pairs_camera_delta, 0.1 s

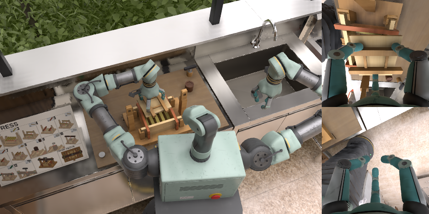R 451 -23 1292, 0 58 82, 84 44 -31, 31, tips 0 -24 146, 20 12 146, -20 11 146. L -53 -21 1439, -1 57 82, -83 -46 31, 92, tips 0 51 147, 40 -18 146, -60 -34 146. Base. Camera 1352, 0 -57 -82

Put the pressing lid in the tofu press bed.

R: position x=+0 y=+0 z=+0 grip=+1 thumb thumb_x=+0 thumb_y=-1 thumb_z=+0 index index_x=+0 index_y=+0 index_z=+0 middle middle_x=+0 middle_y=+0 middle_z=+0 | L: position x=+17 y=+31 z=+3 rotation rx=-0.5 ry=+3.9 rz=+5.2 grip=-15 thumb thumb_x=-1 thumb_y=-5 thumb_z=-1 index index_x=-19 index_y=-4 index_z=-3 middle middle_x=+29 middle_y=+14 middle_z=+0 | base forward=+0 left=+0 turn_left=+0.0
